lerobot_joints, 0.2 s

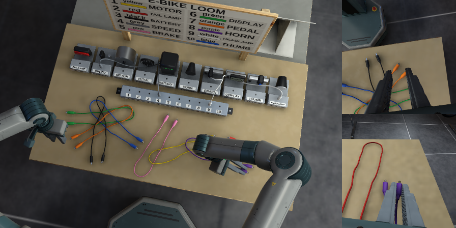R joints 90 25 -131 106 84 -98 8, 479 -327 875, -17 -72 -68, -97 23 0, 12. L joints 116 68 -122 120 102 -84 48, 447 399 1031, -18 -1 -98, 0 100 -1, 29. Torso joints 775. Base. Camera 340 -67 2308, 22 5 -98, 19 -98 -1
{"right_j1.pos": 90.2, "right_j2.pos": 24.7, "right_j3.pos": -131.1, "right_j4.pos": 106.1, "right_j5.pos": 83.5, "right_j6.pos": -97.7, "right_j7.pos": 7.6, "right_grip.pos": 9, "left_j1.pos": 115.7, "left_j2.pos": 67.8, "left_j3.pos": -122.4, "left_j4.pos": 119.7, "left_j5.pos": 102.0, "left_j6.pos": -84.5, "left_j7.pos": 47.6, "left_grip.pos": 22, "t1.pos": 775.2, "forward.pos": 0.0, "left.pos": 0.0, "turn_left.pos": 0.0}

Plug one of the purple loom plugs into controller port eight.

{"right_j1.pos": 94.9, "right_j2.pos": 30.2, "right_j3.pos": -122.3, "right_j4.pos": 102.6, "right_j5.pos": 91.4, "right_j6.pos": -93.4, "right_j7.pos": 7.2, "right_grip.pos": 0, "left_j1.pos": 115.7, "left_j2.pos": 67.8, "left_j3.pos": -122.4, "left_j4.pos": 119.7, "left_j5.pos": 101.9, "left_j6.pos": -84.4, "left_j7.pos": 47.6, "left_grip.pos": 22, "t1.pos": 775.2, "forward.pos": -0.2, "left.pos": 0.0, "turn_left.pos": 0.0}
